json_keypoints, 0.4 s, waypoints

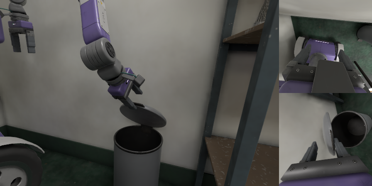R 317 -594 478, 69 -20 -70, -71 2 -70, 56. L 296 -24 630, 0 0 -100, 0 -100 0, 94. Camera -166 -799 642, 90 35 -26, 38 -92 5
{"right": {"points": [234.7, -569.9, 561.8, 344.1, -594.8, 504.6, 290.0, -593.5, 451.1]}, "left": {"points": [296.5, -23.6, 750.4, 296.5, -80.6, 630.5, 296.5, 33.4, 630.4]}}

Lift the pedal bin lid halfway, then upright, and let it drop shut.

{"right": {"points": [234.8, -570.0, 561.7, 344.1, -594.9, 504.7, 290.1, -593.6, 451.2]}}
